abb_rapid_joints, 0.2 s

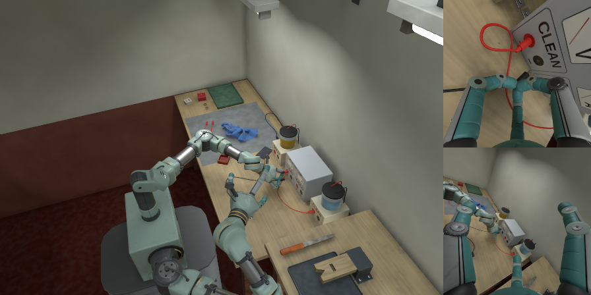R joints 89 42 -23 136 -126 87 -69, 395 -87 485, 61 79 -7, 79 -61 -1, 142, tips 0 -82 147, 71 41 147, -71 41 147. L joints 86 44 -93 100 -151 77 44, 655 240 47, 63 1 -78, 78 1 63, 1, tips 0 6 130, 9 -3 133, -9 -4 133. Torso joints 256. Base. Camera 149 -752 1285, 16 73 -67, 96 -28 -8
T_ROB_R: MoveAbsJ [88.9,42.5,-22.5,136.1,-126.3,87.2,-69.3], vmax, fine, tool0;
T_ROB_R: g_MoveTo 142.1;
T_ROB_R: Set_thumb [0.0,-81.8,146.7];
T_ROB_R: Set_index [70.7,40.8,146.7];
T_ROB_R: Set_middle [-70.7,40.8,146.7];
T_ROB_L: MoveAbsJ [85.9,44.3,-92.8,99.8,-151.1,77.0,44.4], vmax, fine, tool0;
T_ROB_L: g_MoveTo 1.4;
T_ROB_L: Set_thumb [0.0,6.2,130.2];
T_ROB_L: Set_index [9.5,-3.2,133.3];
T_ROB_L: Set_middle [-9.1,-4.0,133.0];
Set_torso [256.2];
Set_base [0.0,0.0,0.0];

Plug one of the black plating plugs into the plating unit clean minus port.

T_ROB_L: MoveAbsJ [85.8,43.5,-92.6,98.0,-150.8,76.4,43.9], vmax, fine, tool0;
T_ROB_L: g_MoveTo 0.0;
T_ROB_L: Set_thumb [0.0,3.9,128.8];
T_ROB_L: Set_index [1.0,-0.3,127.6];
T_ROB_L: Set_middle [-0.6,-0.6,127.3];
